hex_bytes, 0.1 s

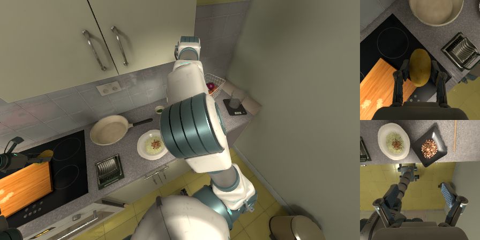R 32 392 439, 0 100 0, 88 0 48, 96. L -719 639 249, 15 87 48, 96 0 -30, 49. Base. Camera 859, 1 78 62, 100 -1 0

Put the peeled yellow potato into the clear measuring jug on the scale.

80080080080080080000080080080080080080087281067A7FD
